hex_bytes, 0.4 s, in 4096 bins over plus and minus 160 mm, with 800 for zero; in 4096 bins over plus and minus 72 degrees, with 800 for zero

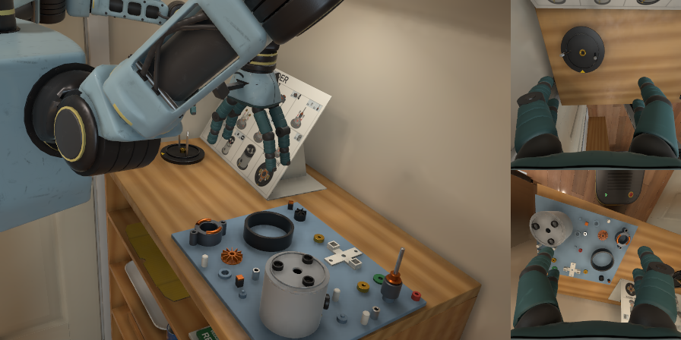R 20 307 713, 0 100 0, -76 0 65, 112, tips 19 -66 131, 19 66 131, -19 66 131, -19 -66 131. L -167 399 1181, 0 100 -1, 49 -1 -87, 112, tips 19 66 131, 19 -66 131, -19 -66 131, -19 66 131. Base. Camera 577, 5 44 90, 99 -10 0

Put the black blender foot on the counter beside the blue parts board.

80080080080080080000080080080080080080080080080080080080089D6AB9E68087FB848000800800800800800800800800800800800800800800800
